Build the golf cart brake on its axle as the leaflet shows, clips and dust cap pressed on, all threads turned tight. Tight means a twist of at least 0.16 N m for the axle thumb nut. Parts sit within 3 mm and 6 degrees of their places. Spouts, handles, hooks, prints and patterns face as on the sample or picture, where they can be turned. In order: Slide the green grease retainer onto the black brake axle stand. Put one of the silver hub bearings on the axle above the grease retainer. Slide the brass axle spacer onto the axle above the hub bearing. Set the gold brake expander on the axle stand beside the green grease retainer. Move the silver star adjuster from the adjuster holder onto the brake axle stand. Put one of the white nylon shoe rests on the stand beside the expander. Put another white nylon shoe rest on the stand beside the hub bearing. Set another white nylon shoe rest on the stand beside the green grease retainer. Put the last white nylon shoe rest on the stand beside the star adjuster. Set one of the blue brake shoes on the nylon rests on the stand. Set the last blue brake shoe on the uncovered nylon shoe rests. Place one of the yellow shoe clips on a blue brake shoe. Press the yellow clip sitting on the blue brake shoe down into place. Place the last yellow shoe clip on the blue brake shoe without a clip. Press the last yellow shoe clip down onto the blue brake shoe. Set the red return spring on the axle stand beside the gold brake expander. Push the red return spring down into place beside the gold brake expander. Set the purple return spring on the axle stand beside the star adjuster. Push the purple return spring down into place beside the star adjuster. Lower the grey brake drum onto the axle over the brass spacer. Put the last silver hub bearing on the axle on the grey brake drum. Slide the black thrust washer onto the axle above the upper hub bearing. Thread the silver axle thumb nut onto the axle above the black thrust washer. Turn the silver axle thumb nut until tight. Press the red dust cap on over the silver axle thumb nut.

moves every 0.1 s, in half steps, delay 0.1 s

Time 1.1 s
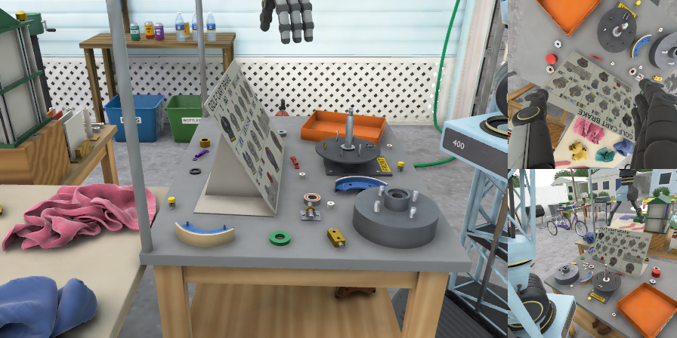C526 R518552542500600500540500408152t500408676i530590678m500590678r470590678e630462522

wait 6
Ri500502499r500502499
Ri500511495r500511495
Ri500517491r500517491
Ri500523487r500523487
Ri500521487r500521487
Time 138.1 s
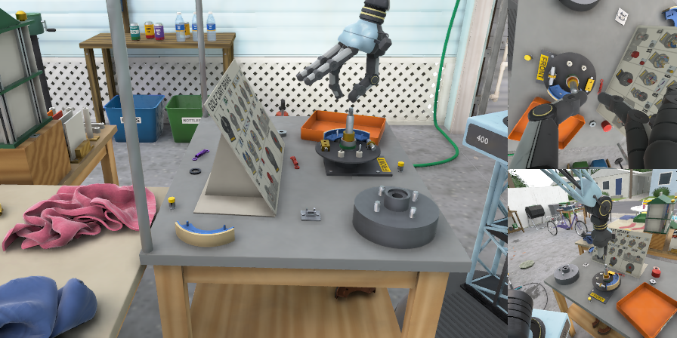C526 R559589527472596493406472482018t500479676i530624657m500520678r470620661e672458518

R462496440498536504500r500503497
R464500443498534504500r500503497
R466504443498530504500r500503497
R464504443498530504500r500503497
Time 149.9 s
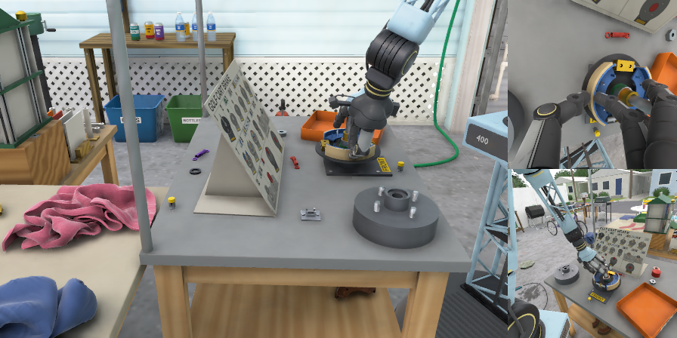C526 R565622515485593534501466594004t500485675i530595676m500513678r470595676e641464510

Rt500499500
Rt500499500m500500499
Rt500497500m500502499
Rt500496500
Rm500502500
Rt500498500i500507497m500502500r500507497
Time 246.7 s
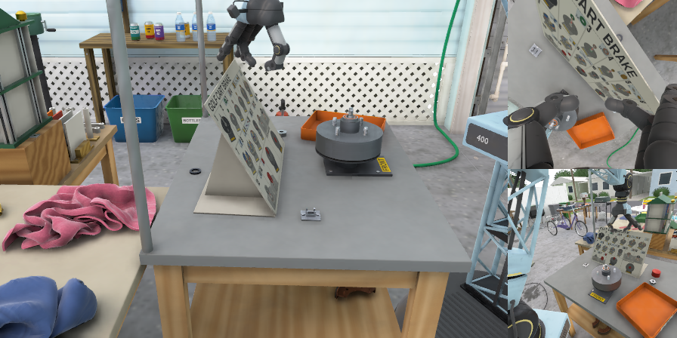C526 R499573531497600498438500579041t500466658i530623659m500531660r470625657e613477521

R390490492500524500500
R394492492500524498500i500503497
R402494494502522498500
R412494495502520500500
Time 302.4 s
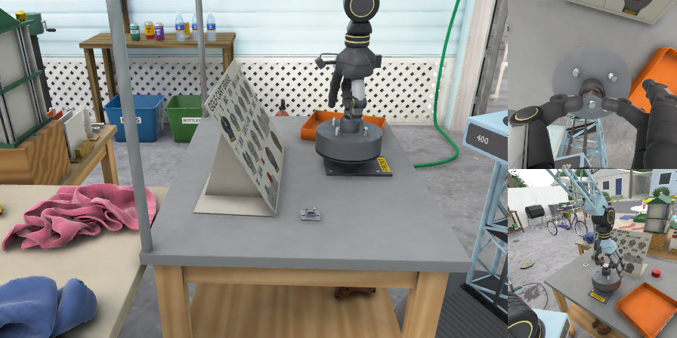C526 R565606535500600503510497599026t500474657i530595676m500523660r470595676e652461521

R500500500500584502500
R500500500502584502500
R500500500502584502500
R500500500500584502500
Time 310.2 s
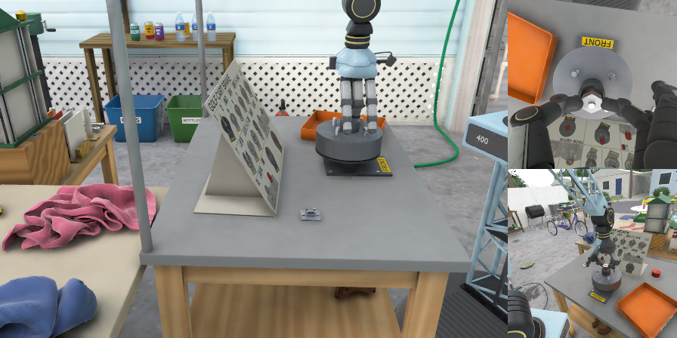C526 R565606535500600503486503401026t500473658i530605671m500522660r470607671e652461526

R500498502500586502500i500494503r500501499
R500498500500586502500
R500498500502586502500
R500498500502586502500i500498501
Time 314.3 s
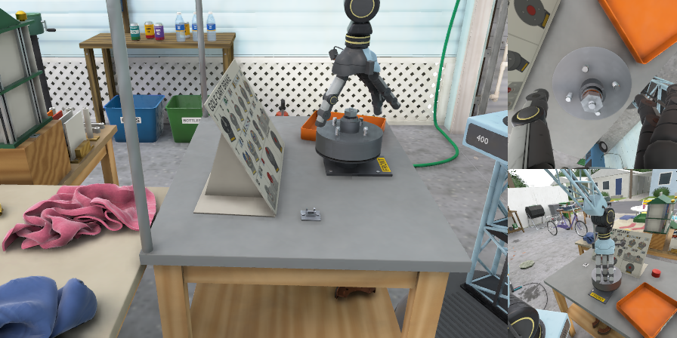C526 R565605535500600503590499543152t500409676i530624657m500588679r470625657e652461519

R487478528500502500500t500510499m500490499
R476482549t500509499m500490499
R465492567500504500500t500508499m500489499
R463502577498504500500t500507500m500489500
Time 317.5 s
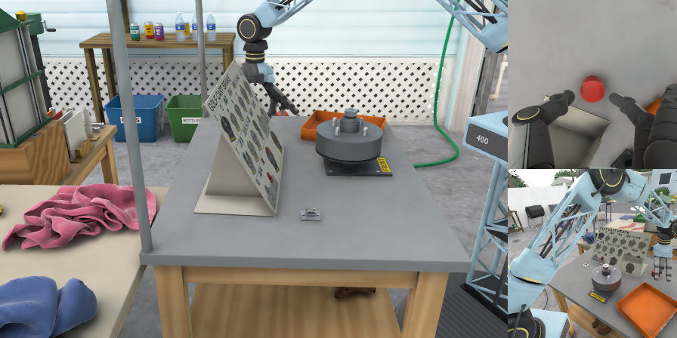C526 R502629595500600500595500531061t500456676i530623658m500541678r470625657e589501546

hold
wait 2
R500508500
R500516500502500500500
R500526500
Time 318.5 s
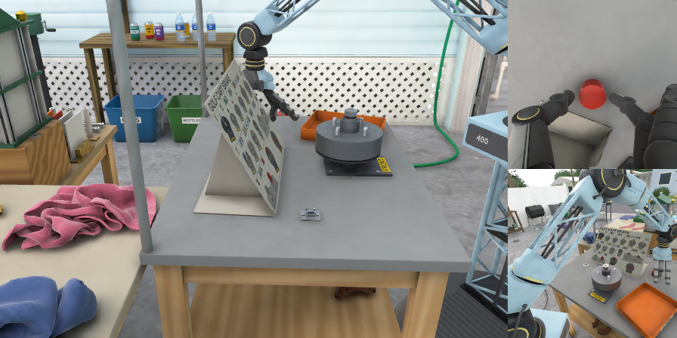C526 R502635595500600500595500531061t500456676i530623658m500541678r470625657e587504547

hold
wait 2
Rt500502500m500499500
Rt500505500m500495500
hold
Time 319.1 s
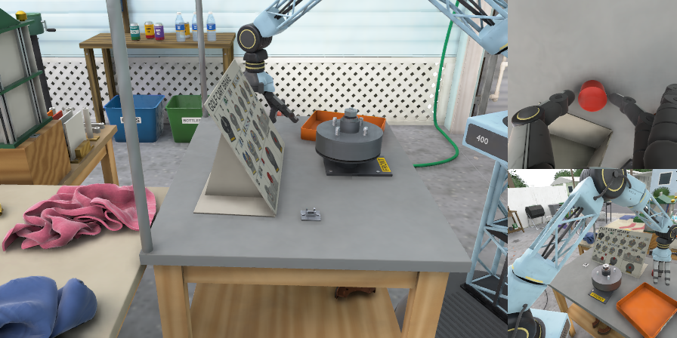C526 R502636595500600500595500531060t500457676i530623658m500540678r470625657e587504547

Rt500505500m500495500
Rt500505500m500495500
Rt500505500m500495500
Rt500505500m500495500
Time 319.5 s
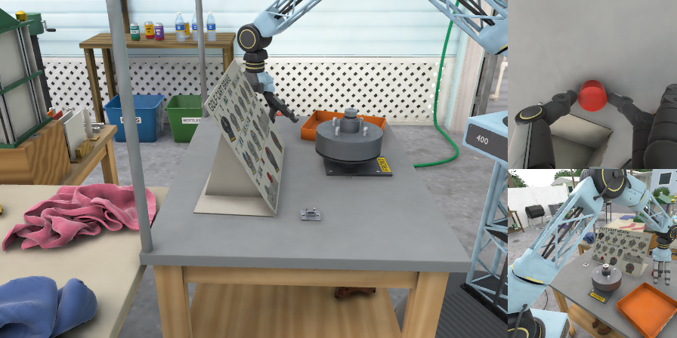C526 R502636595500600500595500531049t500462676i530623658m500534678r470625657e587504547

Rt500501500m500499500
Rt500513497i500499501m500479494r500497502
Rt500526491i500496503m500460483r500494505
R500498500t500537485i500492507m500447472r500493506
R500488500i500491507m500449473r500492506
R502474500t500536485i500492506m500448473r500492506
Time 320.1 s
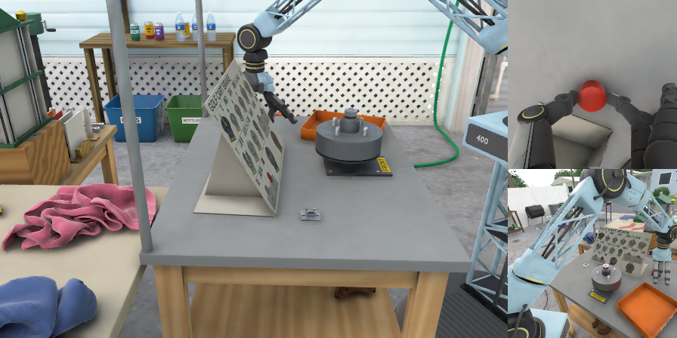C526 R502635595500600500595500531042t500466675i530617664m500531677r470618662e587504547

R510452498i500492506r500492506
R524438497i500492505r500492505
R554434492t500535486i500492505r500492505
R579442483i500495503r500492505
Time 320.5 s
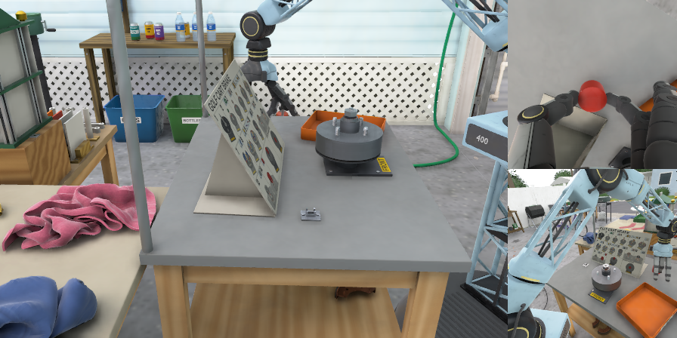C526 R507624595499600501595500531042t500466675i530607671m500531677r470608669e594496544

R587446465500496500500i500495503r500492505e575426477
R582448447500492498500i500495503r500492505e579430473
R575448435498486498500e577436467
R571448429498484498500e578442463
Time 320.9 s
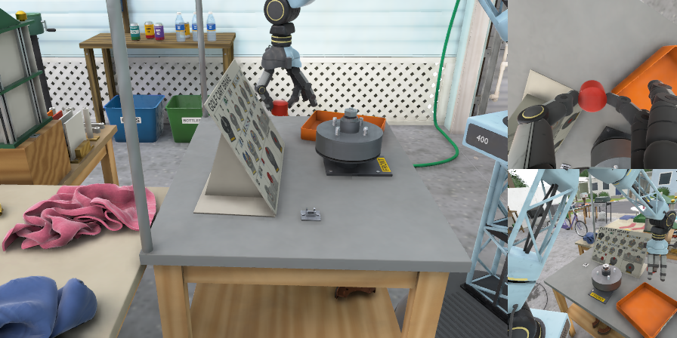C526 R525612585499600501593501536042t500466675i530602674m500531677r470600675e611481538

R567448425500482498500
R565448422500482498500
R561448422498482498500
R561448422498484498500
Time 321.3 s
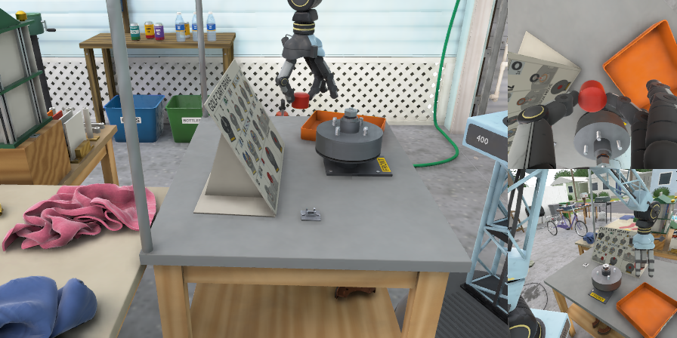C526 R539602569499600501588501548042t500466675i530601674m500531677r470598675e628470530

R561450420498484498500
R561450418500482498500
R563452418500482498500
R563454418498482498500
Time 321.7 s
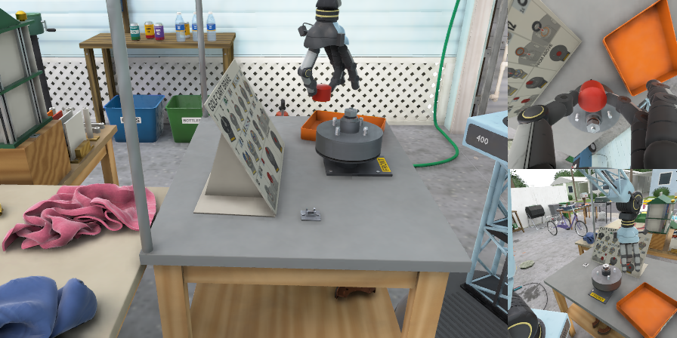C526 R552591552499600501581501558042t500466675i530601674m500531677r470598675e648462523

R561462420498480498500
R557472424498480498500
R542494442500482498500
R528512461500484498500
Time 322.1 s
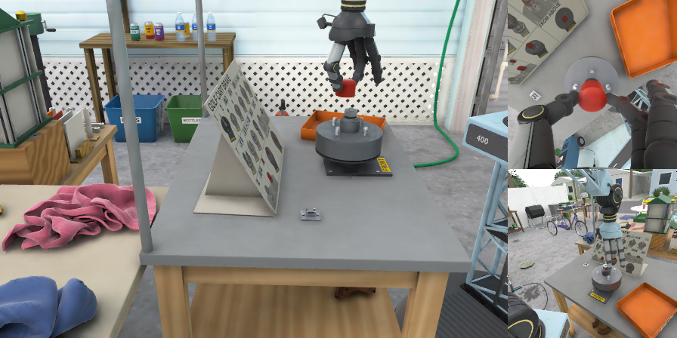C526 R564586537499600501573500569042t500466675i530601674m500531677r470598675e663459521

R511522482
R504522494
R500516500
R498512500
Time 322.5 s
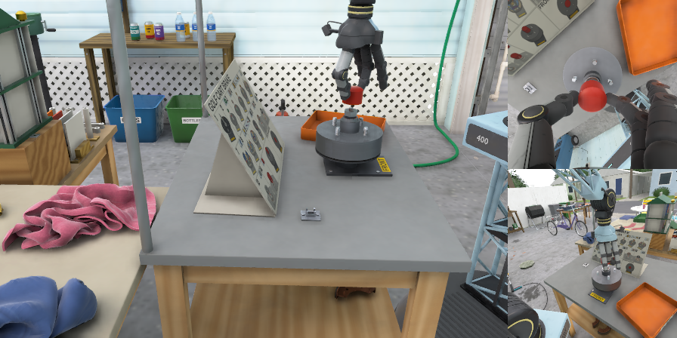C526 R565590535500600501570500572042t500466675i530601674m500531677r470598675e662459520

R500506500
hold
hold
R500500500
hold
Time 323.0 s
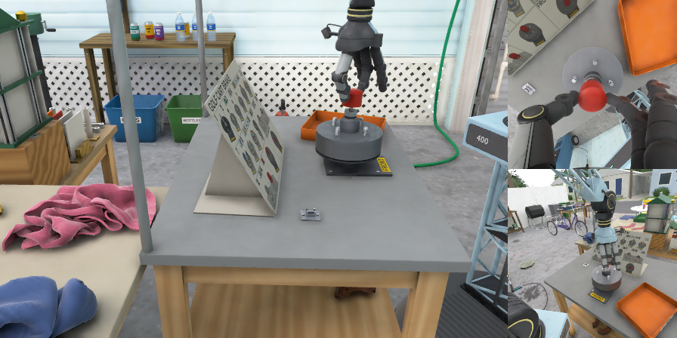C526 R565591535500600500570500572042t500466675i530601674m500531677r470598675e662459520

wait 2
R500508502502498498500
R500516502502498496500
R498518500
R498516500
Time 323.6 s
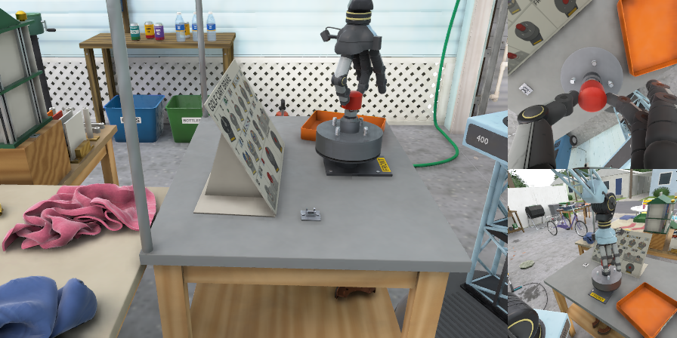C526 R565593535501600501569498572042t500466675i530601674m500531677r470598675e659460520

R500520500
R500526500
R500530500
R500530500
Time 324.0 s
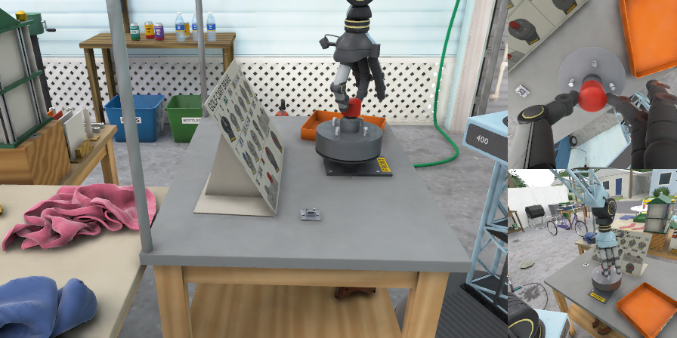C526 R565599535501600501569498572042t500466675i530601674m500531677r470598675e656460520

R500528500
R500526500
R502526500
R500532500
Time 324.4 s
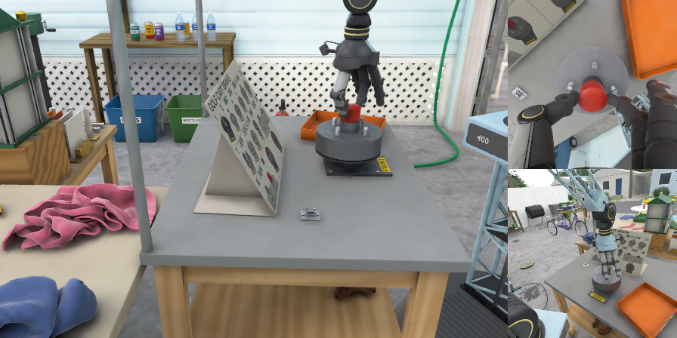C526 R565602535501600501569498572041t500467674i530601674m500532677r470598675e653460520

R500532502
hold
R502530502
hold
Rt500532488i500499500m500449477r500499500
R502524502t500527492i500498501m500456483r500498501
R502518502t500521494i500496502m500464488r500496502
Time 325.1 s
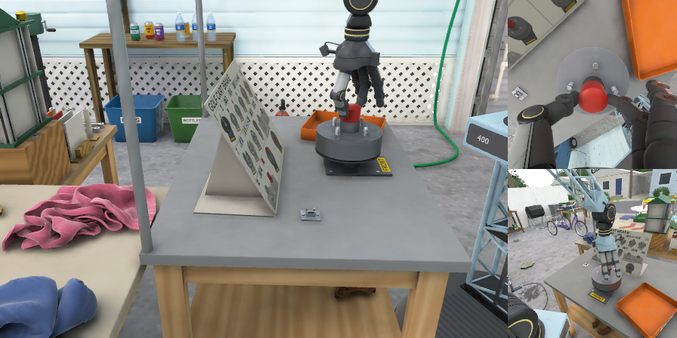C526 R565602535501600501569499572041t500467674i530600675m500532676r470597676e653461520

R502512502t500516496i500494503m500472492r500494502
R500506502t500510498m500481496r500495502
R500500500t500506499i500498501m500487498
R500496500t500505500m500490499
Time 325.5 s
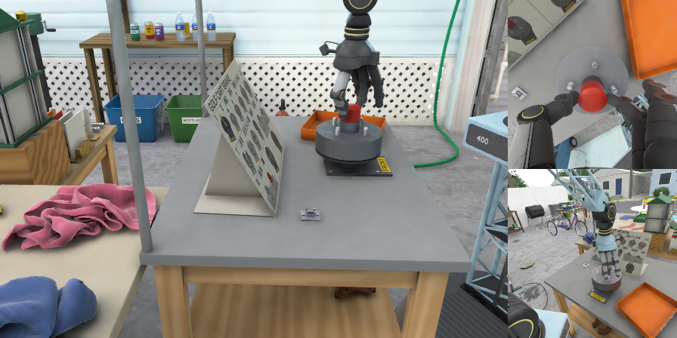C526 R565601535501600501569498572043t500466675i530595677m500532677r470592678e654461520

Rt500504500i500502499m500492499r500502499
Rt500504500i500504498m500493499r500505497
Rt500504500i500506496m500494499r500509496
Rt500503500i500508495r500511495
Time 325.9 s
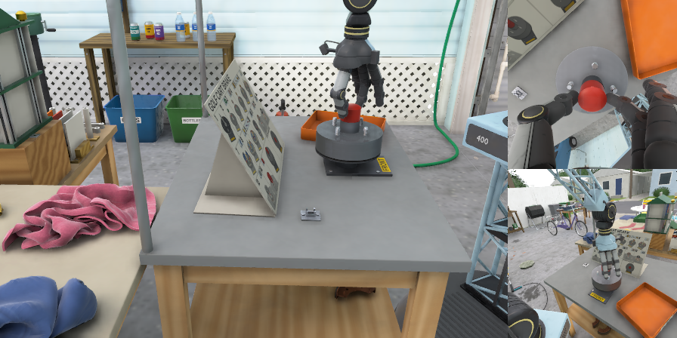C526 R565601535501600501569498572045t500465676i530598675m500533678r470596676e654460520

Ri500509495m500495499r500511494
Ri500509495r500509495
Ri500507496r500507495
Rt500503499i500506496r500506496
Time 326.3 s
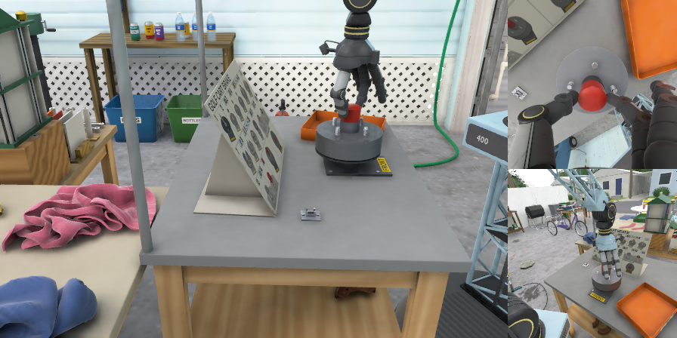C526 R565601535501600501569498572045t500464676i530608670m500533678r470608670e654460520

Rt500502499i500503498m500497499r500503498
Rt500501500i500499501m500499500r500499501
Rt500499500i500497502m500501500r500497502
hold
Rt500499500m500501500
Rt500498500m500501500r500499501
Rt500496500m500503500
Rt500495500m500504500
Ri500504497r500504497
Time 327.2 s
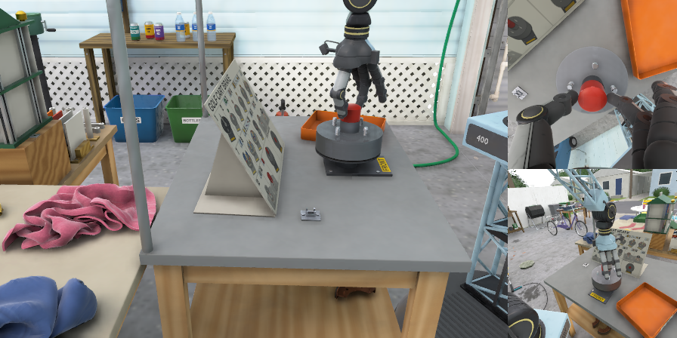C526 R565601535501600501569498572051t500461676i530607670m500536678r470608670e654460520

Rt500498500i500511493r500511492
R500498500t500499500i500513490r500513490
R500490500t500496500i500511491m500504500r500512491
R500476500t500492500m500508500r500508494
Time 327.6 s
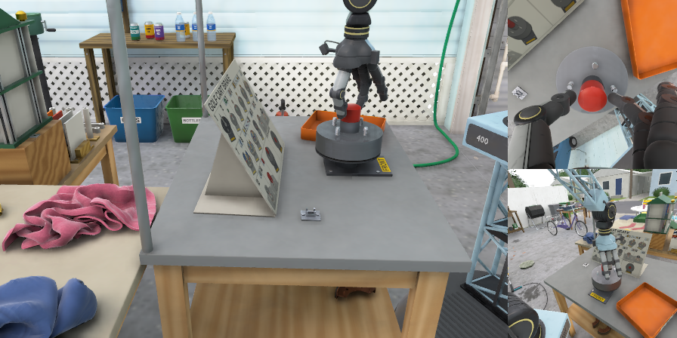C526 R565601535501600501569498572056t500459676i530618663m500539678r470618663e655460520

R500454500i500507494r500505496
R496434502
R480420503i500507494
R464418505t500499500r500502498
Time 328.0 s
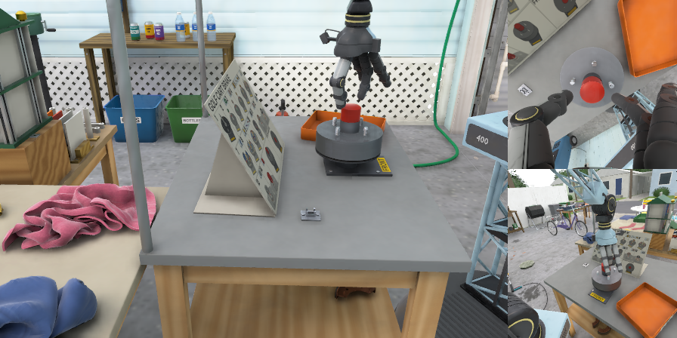C526 R564590535501600501569498572071t500452676i530621660m500546678r470623659e661459520

R452428506500500498500i500503497
R450444506
R462462505
R476478503i500503497
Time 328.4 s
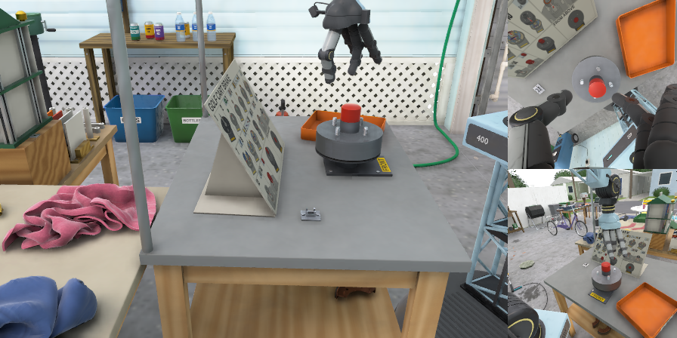C526 R555575536502600502569498572071t500452676i530622659m500546678r470622659e658460520

R490490502
hold
hold
R500500500
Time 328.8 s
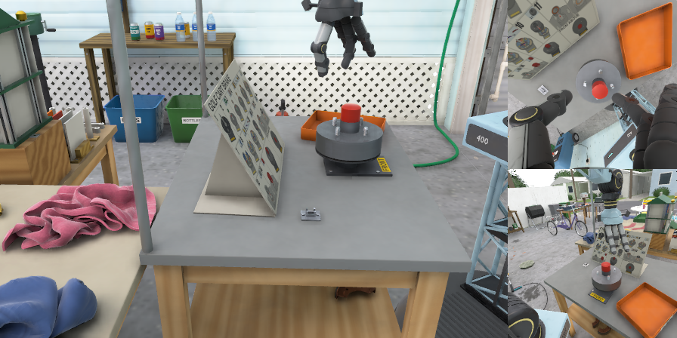C526 R553573537502600502569498572071t500452676i530622659m500546678r470622659e657460520

hold
hold
hold
hold
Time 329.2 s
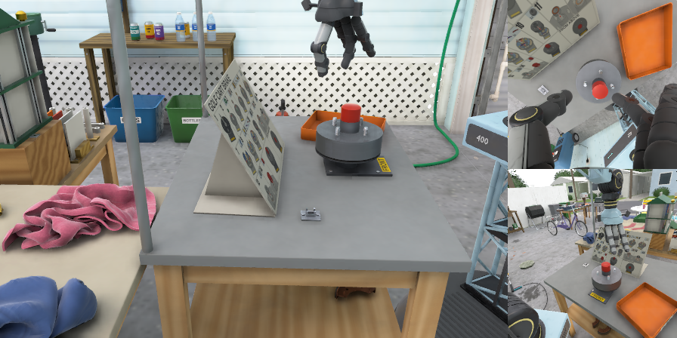C526 R553573537502600502569498572071t500452676i530622659m500546678r470622659e657460520

hold
hold
hold
hold
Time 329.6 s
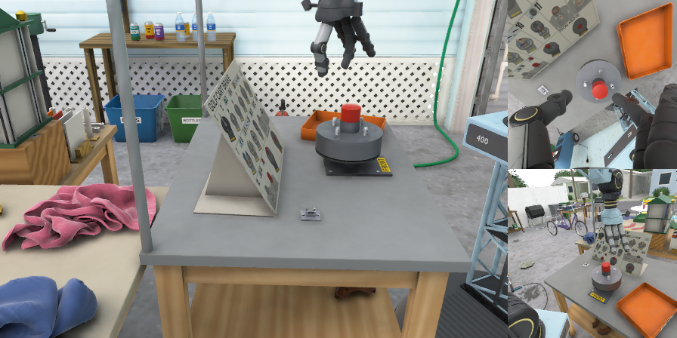C526 R553573537502600502569498572071t500452676i530622659m500546678r470622659e657460520

done
